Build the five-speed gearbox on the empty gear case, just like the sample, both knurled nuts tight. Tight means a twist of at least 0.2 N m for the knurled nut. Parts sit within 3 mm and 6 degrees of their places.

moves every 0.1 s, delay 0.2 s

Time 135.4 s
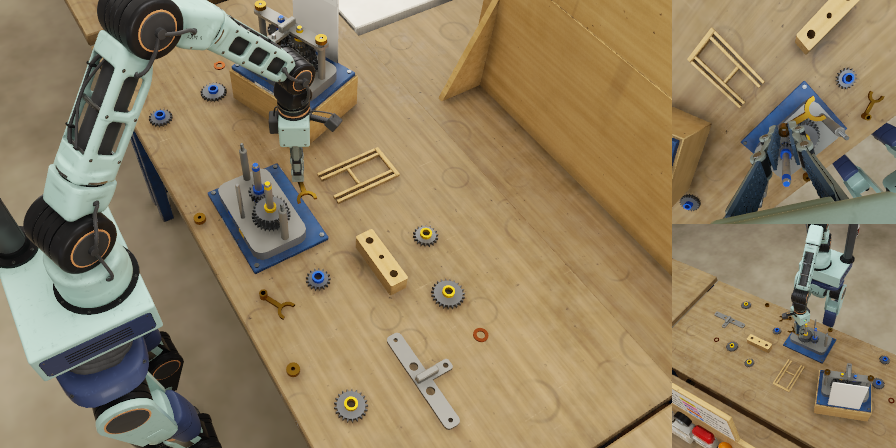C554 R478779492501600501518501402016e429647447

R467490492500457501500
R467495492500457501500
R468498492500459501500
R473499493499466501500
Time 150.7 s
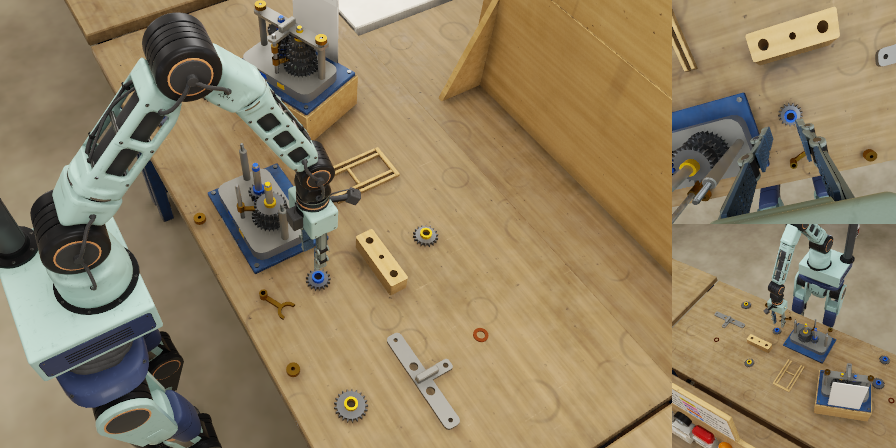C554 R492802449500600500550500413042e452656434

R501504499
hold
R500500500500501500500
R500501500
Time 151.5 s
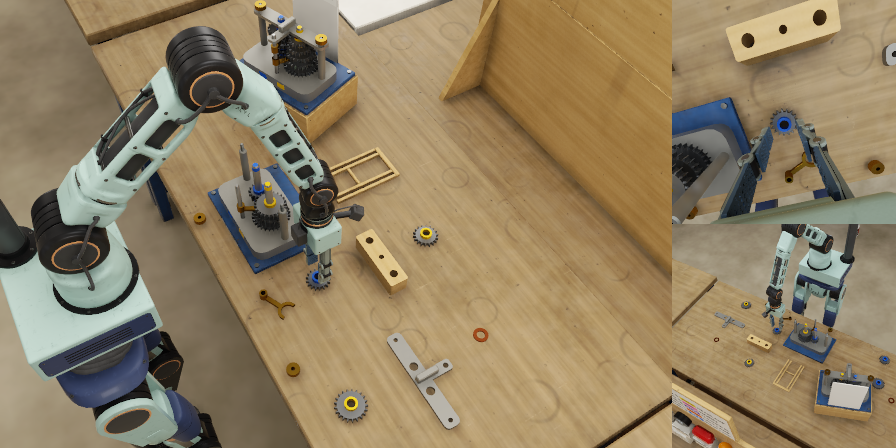C554 R493810447500600500549500413042e457661435

R499511500
R499506500
hold
hold
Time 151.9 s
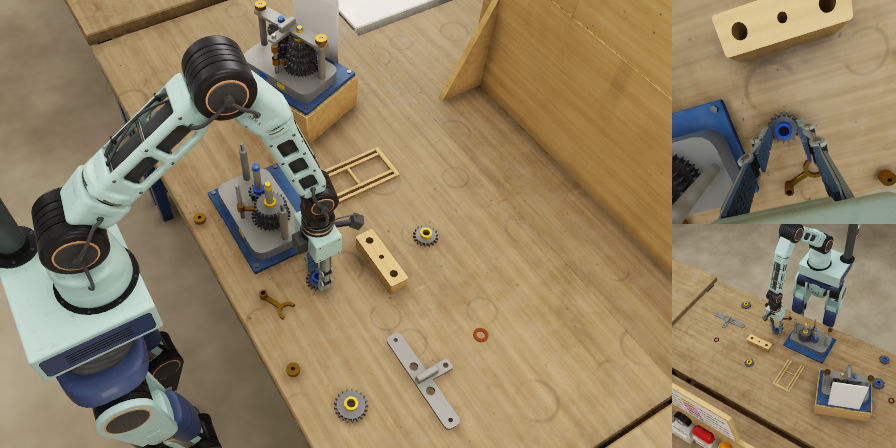C554 R493815447500600500549500413042e460665436

hold
R500500500500500500460
R500500500500500500460
R500500500500500500460
R500500500500500500466
hold
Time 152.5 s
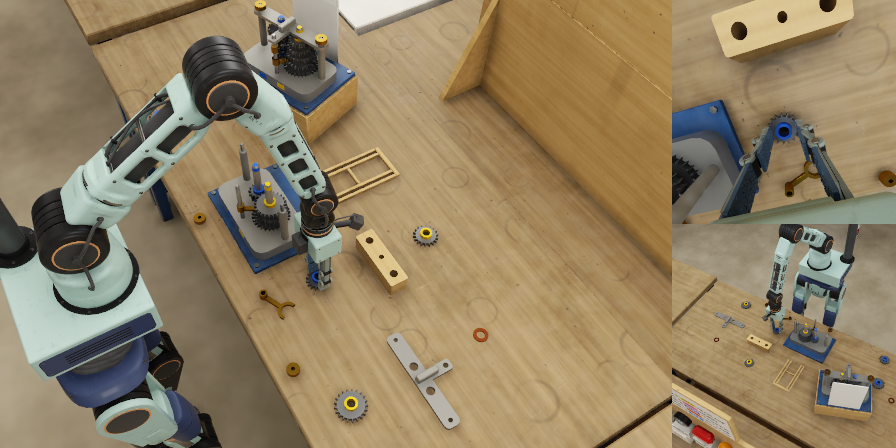C554 R493815447500600500549500413026e460665436

hold
hold
hold
R499487501
R498473504
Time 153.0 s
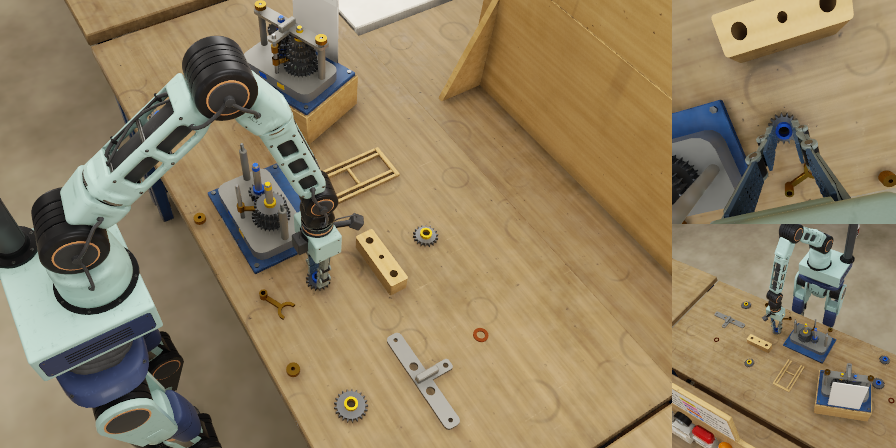C554 R493815447500600500549500413026e460665436

R494461509
R491455513
R489452516
R488453517
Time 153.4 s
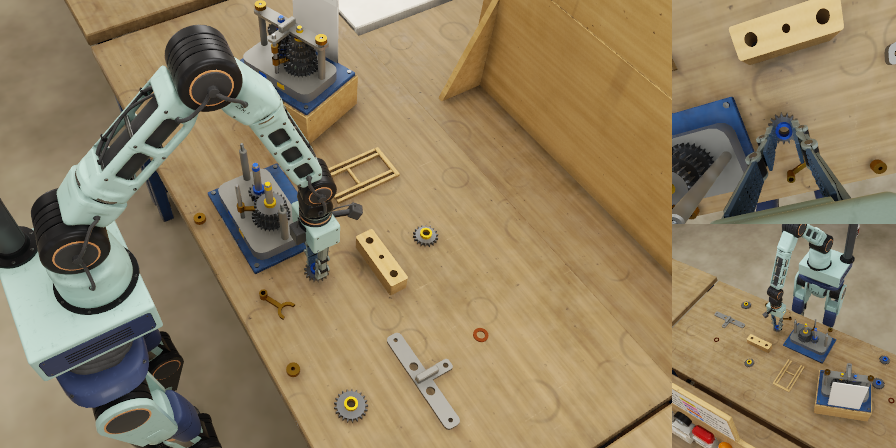C554 R491803450500600500549500413026e449654435

R488453518
R486456519
R482462526
R477470533
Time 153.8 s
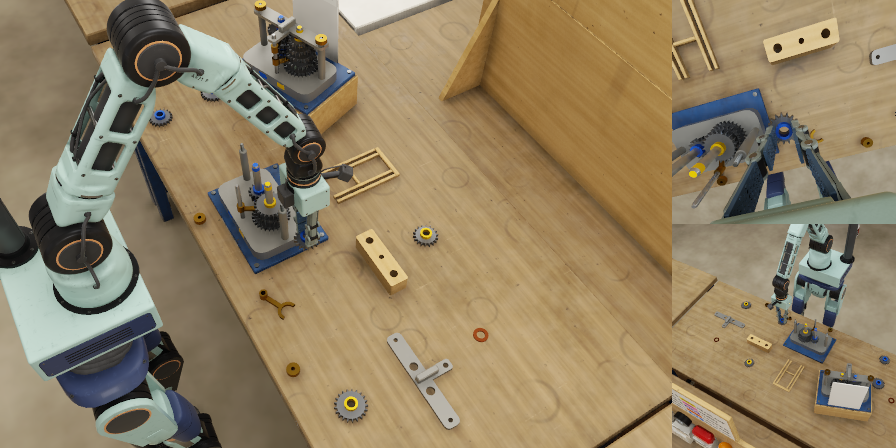C554 R486782457501600500549500413026e434643433

R474483538
R472494541
R471499542500500500500
R472500541
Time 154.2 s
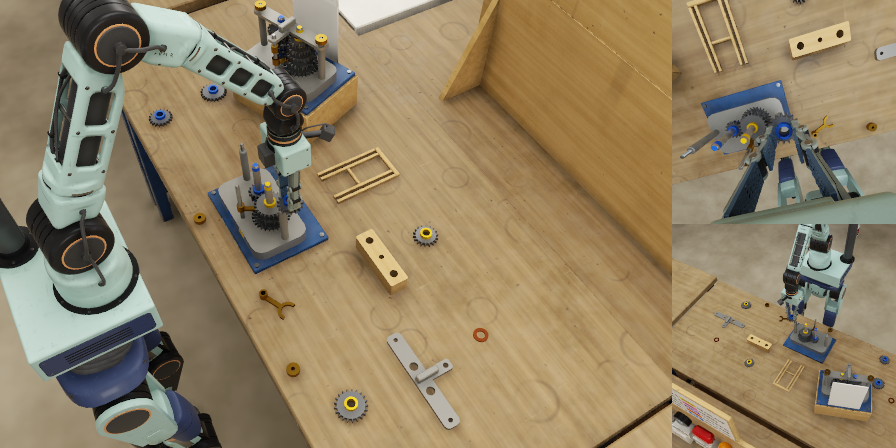C554 R476771472500600500549500413026e425640435

R477500533
R483501524
R491501512
hold
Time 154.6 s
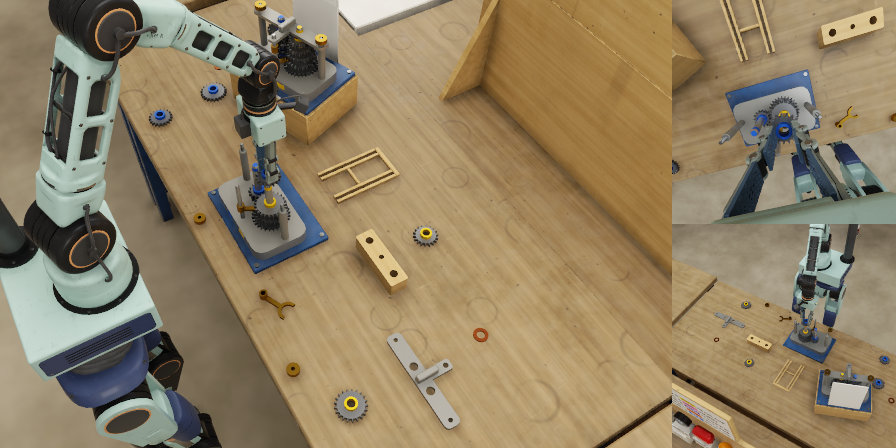C554 R465772488500600500549499413026e422641441

hold
hold
R495501509
R491503517
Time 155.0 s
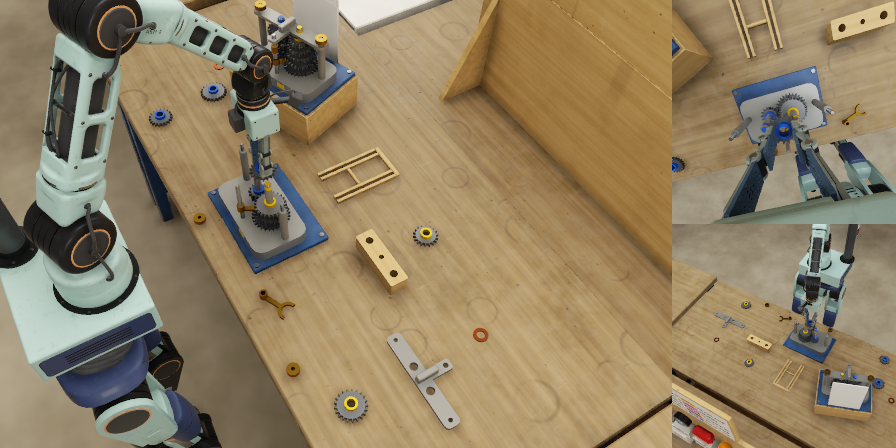C554 R463772490500600500549500413026e422641441

R489503520
R491503516
R495504509
R498507503
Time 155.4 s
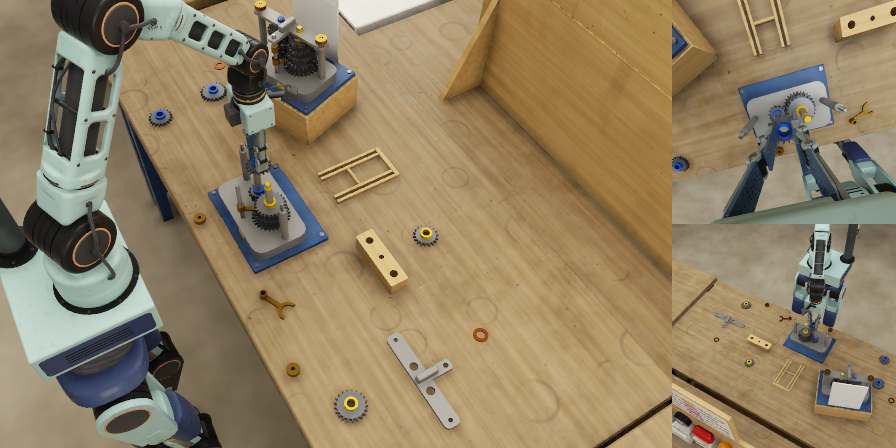C554 R459773496500600500549500413026e422643445

R500508500
R500509499
R500515500
R500522500
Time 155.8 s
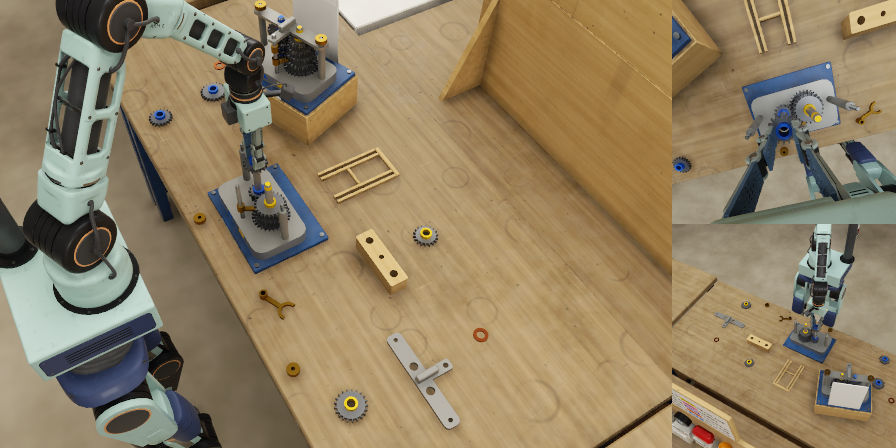C554 R459776498500600500549500413026e423644447

R500528500
R500530500
R500526499
R500520500
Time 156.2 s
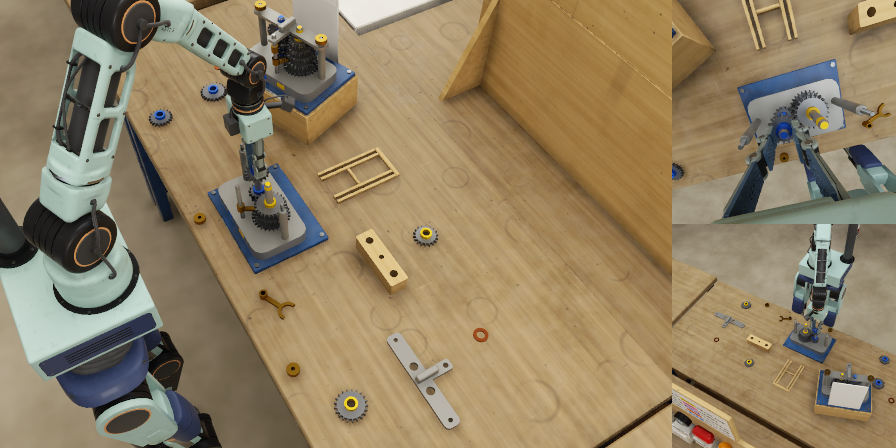C554 R459787498500600500549500413026e427649453

R500514500
R500511500
R500506500
hold
